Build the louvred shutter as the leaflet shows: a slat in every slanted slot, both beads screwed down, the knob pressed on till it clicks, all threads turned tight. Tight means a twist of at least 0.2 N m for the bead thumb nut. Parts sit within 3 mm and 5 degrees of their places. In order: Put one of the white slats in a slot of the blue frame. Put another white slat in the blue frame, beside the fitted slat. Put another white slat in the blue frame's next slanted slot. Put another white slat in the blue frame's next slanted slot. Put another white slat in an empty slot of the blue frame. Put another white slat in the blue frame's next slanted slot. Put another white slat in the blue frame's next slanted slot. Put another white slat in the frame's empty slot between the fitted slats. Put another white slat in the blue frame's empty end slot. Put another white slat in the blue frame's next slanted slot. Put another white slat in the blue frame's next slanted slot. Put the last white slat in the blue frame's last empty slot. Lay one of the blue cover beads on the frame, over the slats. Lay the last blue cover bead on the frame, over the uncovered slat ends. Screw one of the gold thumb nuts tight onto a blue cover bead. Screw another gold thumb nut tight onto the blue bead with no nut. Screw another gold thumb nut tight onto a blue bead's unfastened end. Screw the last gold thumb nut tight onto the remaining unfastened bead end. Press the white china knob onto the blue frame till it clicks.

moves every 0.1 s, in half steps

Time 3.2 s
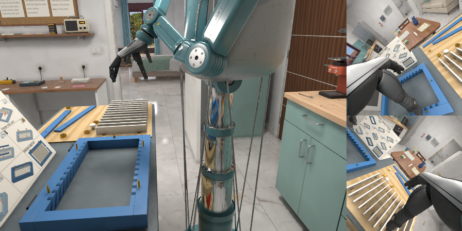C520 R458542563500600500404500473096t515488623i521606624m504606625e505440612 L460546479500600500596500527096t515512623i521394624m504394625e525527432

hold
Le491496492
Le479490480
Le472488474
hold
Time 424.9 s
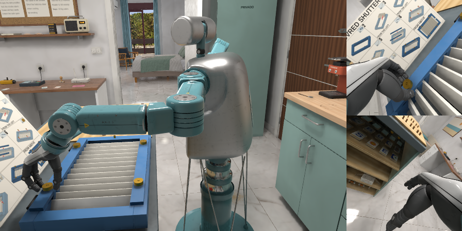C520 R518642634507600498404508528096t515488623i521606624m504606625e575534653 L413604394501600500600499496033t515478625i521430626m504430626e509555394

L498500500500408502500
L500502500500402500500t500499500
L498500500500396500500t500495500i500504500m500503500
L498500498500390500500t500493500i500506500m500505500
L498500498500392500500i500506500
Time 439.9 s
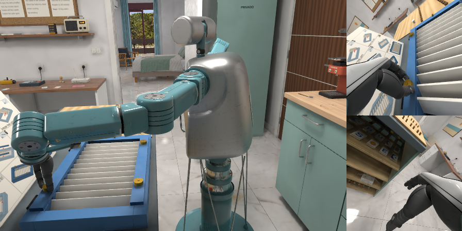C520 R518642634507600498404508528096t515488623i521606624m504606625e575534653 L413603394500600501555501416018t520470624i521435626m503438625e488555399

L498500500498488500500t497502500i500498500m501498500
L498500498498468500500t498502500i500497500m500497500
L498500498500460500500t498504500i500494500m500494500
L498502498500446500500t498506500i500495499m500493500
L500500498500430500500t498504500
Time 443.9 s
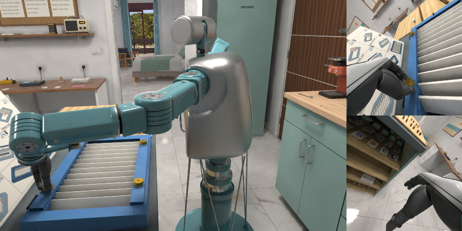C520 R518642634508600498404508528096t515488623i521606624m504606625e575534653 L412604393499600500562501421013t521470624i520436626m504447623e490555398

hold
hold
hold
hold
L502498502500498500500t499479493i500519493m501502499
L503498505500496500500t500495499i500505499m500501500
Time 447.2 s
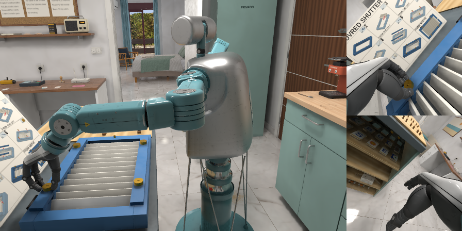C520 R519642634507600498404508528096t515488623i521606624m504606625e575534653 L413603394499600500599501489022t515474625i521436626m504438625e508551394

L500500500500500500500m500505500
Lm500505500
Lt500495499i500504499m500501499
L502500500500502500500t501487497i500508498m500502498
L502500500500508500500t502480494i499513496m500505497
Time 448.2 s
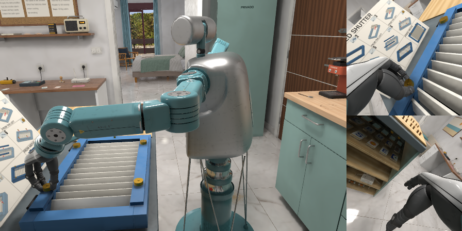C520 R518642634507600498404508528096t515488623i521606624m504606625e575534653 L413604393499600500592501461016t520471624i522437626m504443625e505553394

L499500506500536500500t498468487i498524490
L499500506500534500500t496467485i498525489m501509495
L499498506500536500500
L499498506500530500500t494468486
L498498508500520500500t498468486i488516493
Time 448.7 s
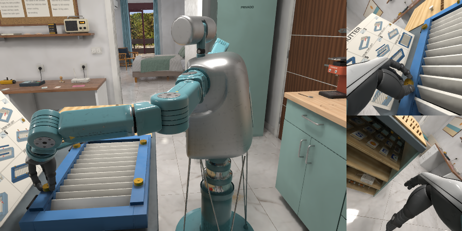C520 R518642634507600498404508528096t515488623i521606624m504606625e575534653 L413604393498600500578501437011t522469624i532442624m503444624e499554396

L498498508500514498500
L498498508500512498500t498469486i489519492
L497500507500512500500i493527488
L498498508500512500500t494470486i497529487m502507496
L498498508500514498500
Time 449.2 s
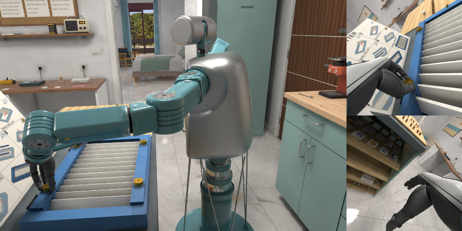C520 R518642634507600498404508528096t515488623i521606624m504606625e575534653 L413604393498600499571501430013t525468623i522435626m503445624e496554396

L500498510500522498500
L500498510500528498500t492469486i497527488m501505497
L502498502500496500500
hold
Lt496469486i500529487m500503499
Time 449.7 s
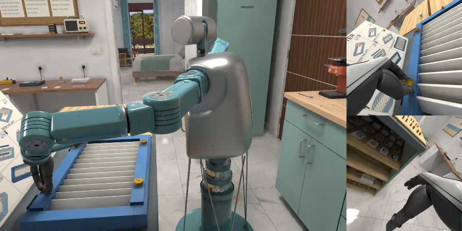C520 R519642634507600498404508528096t515488623i521606624m504606625e575534653 L413604393498600499568501427013t519468623i519435625m504446623e494554397

hold
hold
Li497527489m501502499
Lt498477491i498520492
L503498505t499492498i497507498m500501500
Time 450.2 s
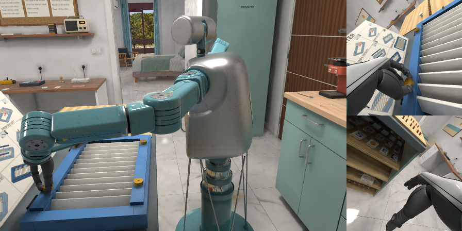C520 R519642634507600498404508528096t515488623i521606624m504606625e575534653 L413604393498600499569501427011t517468623i530438625m504445624e494554397

L501498506500498500500t501501500i491496500m500501499
L503496507t501502500i494498500m500500499
L505496507500496498500t501502500i497499500m500498500
L506496509500496498500t500502500i499498500m500497500
Lt500505500i500495500m500492500
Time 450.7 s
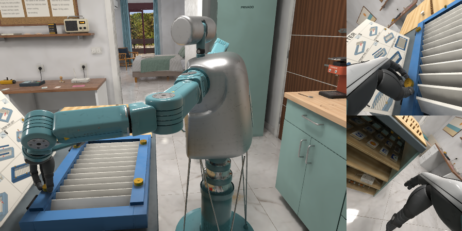C520 R518642634507600498404508528096t515488623i521606624m504606625e575534653 L413603393498600499571501429020t518472624i523432626m503442624e496554396

Lt499507500i499492499m500487500
L503498505500498500500t498506500i499496499m501485500
Lt498503501i499500500m501489501
Lt498500500m501497501
Lt499499500i499502500
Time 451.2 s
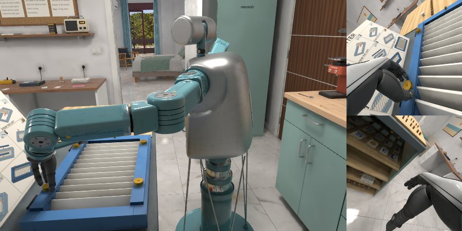C520 R519642634507600498404508528096t515488623i521606624m504606625e575534653 L414603394498600499571501430035t515478624i522428626m504427625e497554396

L500488500t500503500i499498500m500499500
L500464500t500503500m500498500
L498452522500502500500
L495456558500504500500
L493472588500506500500
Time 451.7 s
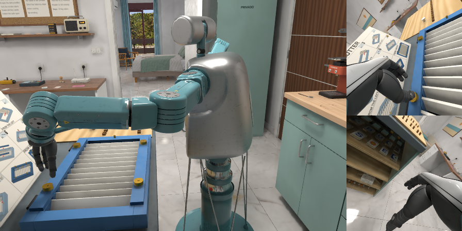C520 R519642634507600498404508528096t515488623i521606624m504606625e575534653 L413594402498600499570501428039t515480624i521426625m504426625e497553396

L490488602500508500500
L491498608500508498500
L491502610500508498500
L491502612502510500500
L489502610502510500500
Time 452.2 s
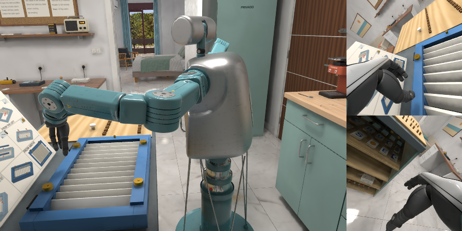C520 R519642634507600498404508528096t515488623i521606624m504606625e575534653 L410594431499600499564500423039t515481624i521426625m504426625e494553397

L489502610502508500500
L491502610500508500500
L491502610500508500500
L491500610502508500500
L491500610502508500500e443502530
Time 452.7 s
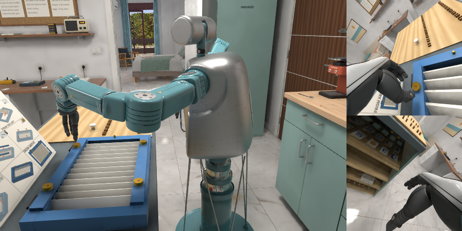C520 R519642634507600498404508528096t515488623i521606624m504606625e575534653 L408594461499600499558500419039t515481624i521426626m504426625e482555402

L491502610500508500500e440496535
L489502608500508500500e437500543
L491502608500510498500e436504549
L491502610502508500500
L491502610502508500500
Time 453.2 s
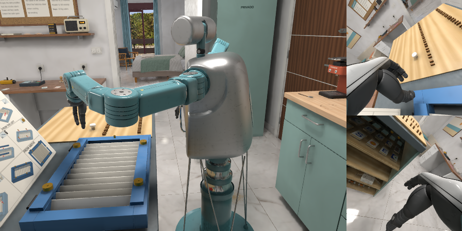C520 R519642634507600498404508528096t515488623i521606624m504606625e575534653 L405595490500600500552500415039t515481624i521426625m504426625e465555414

L491502610500508500500
L489502608500508500500
L489502608502508500500
L491502610502508500500e452496580
L493512600500508500500e461496576
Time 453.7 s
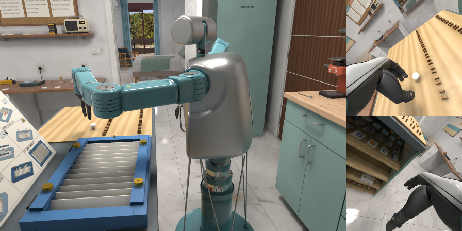C520 R518642634507600498404508528096t515488623i521606624m504606625e575534653 L403595519501600500545499411039t515481624i521426625m504426625e450556434

L494532584500506502500
L495546556502504502500
L497548526502502500500
L499536506
hold
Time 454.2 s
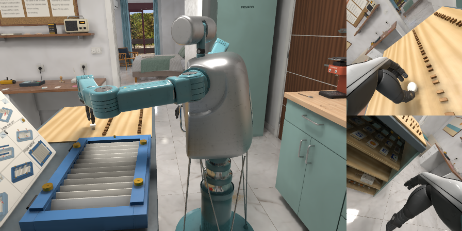C520 R519642634507600498404508528096t515488623i521606624m504606625e575534653 L402605529501600500543500410039t515481624i521426626m504426625e445560444

L500504500
L500500500
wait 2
L498514500
L498528500t500497500i500503500m500502500
L498532500t500495500i500505500m500505500
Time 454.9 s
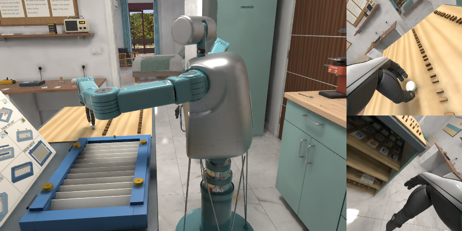C520 R519642634507600498404508528096t515488623i521606624m504606625e575534653 L401608529500600500543500410039t515480624i521427626m504426625e446562444

L500524500i500505500
L500514500t500496500i500506500m500505500
Lt500497500i500506500m500505500
Lt500497500i500506500m500505500
Lt500497500i500501500m500505500
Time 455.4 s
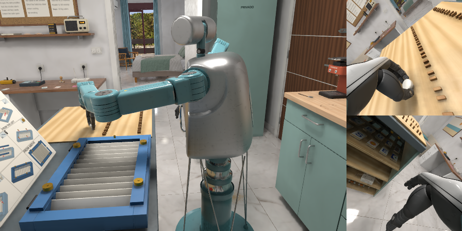C520 R519642634507600498404508528096t515488623i521606624m504606625e575534653 L401612529500600500543500410025t515475624i521434626m504434625e446563444

Lt500501500m500505500
Lm500505500
Lt500496499i500505499m500500499
Lt501489498i500508498m500501499
hold
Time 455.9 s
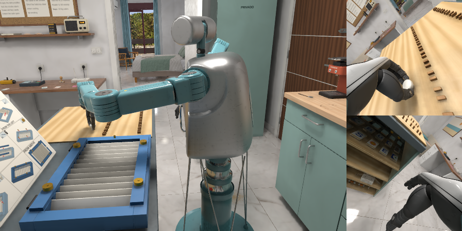C520 R519642634507600498404508528096t515488623i521606624m504606625e575534653 L401612529500600500543500410023t515475624i521436625m504437625e446563444

Lt501488498i500507498
Li499508498m500503499
L500496500
L500476500
L500450500
L505424495500502500500e499460494
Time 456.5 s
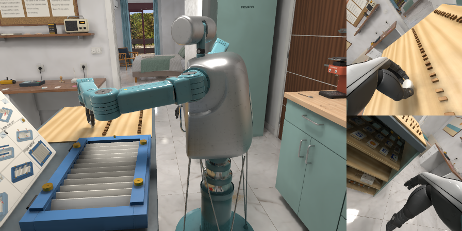C520 R518642634507600498404508528096t515488623i521606624m504606625e575534653 L401607529500600500543500410022t515474624i521436626m504437625e446561444

L513408484500504500500
L534424460500508500500
L555452435500514500500
L567478419500518500500t501488497i500509497
L569494416500520498500t501486496i500510497m501504499
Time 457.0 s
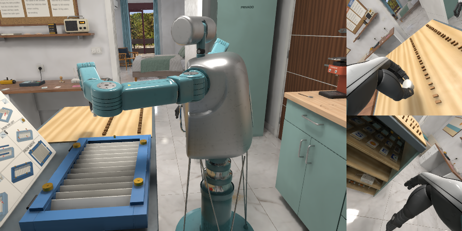C520 R518642634507600498404508528096t515488623i521606624m504606625e575534653 L412590517499600500534501406022t515473624i521436626m504437625e451555431

L569502416498520498500t501485495i500511496m501504498
L572502414498520498500t501485496
L572502414500520498500
L572504414500518498500t502485496i499510497
L567510419498518498500
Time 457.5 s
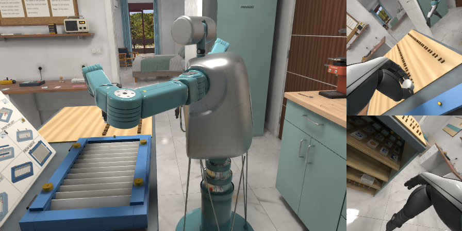C520 R518642634507600498404508528096t515488623i521606624m504606625e575534653 L430591494499600501518501402021t515473624i522437625m504437625e469556410

L558520430498516498500
L537532454500510500500
L518538479500506500500
L505526493t502487497i499509498m500503499
L500510498t502489498i499508498
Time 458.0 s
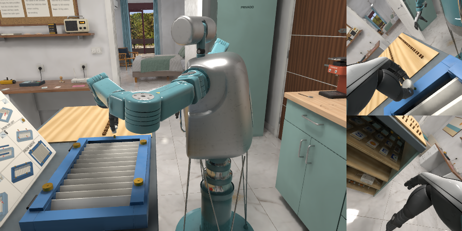C520 R518642634507600498404508528096t515488623i521606624m504606625e575534653 L439597484499600500509500400021t515473624i522436625m504437625e481556402

hold
Lm500502499
L500500502
hold
hold
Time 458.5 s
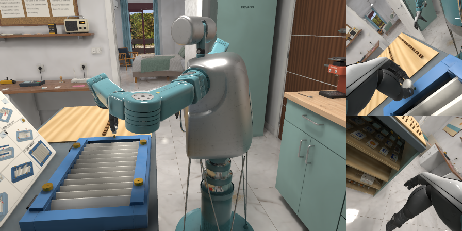C520 R519642634507600498404508528096t515488623i521606624m504606625e575534653 L439598484500600500509500400022t515473624i521436626m504437625e481556403

hold
L500506500
L500510502
L500514502
L500514502
L500508500
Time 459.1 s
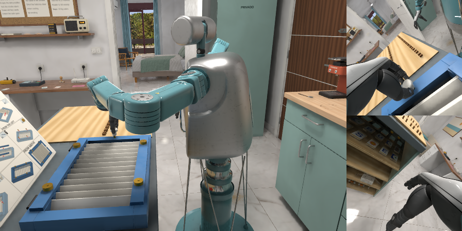C520 R519642634507600498404508528096t515488623i521606624m504606625e575534653 L439600484500600500509500400022t515473624i521436626m504437625e481557403

hold
hold
L500506500t502483495i499512496m500504499
L500512500t503476492i499517494m500507498
L500514500t503475492
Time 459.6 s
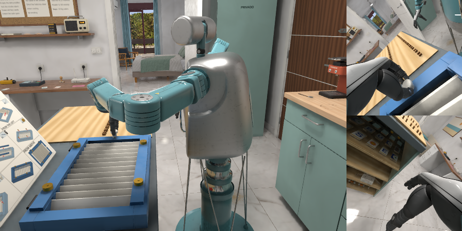C520 R519642634507600498404508528096t515488623i521606624m504606625e575534653 L439602484500600500509500400020t516472624i521436626m504437625e481557403

L500512500t503474491i499519493m501508497
L500510500
L500512500t503473490i499520493m501509497
L500516500t503469488i499522491m500510496
L500518500t504466486i498524490m500511496
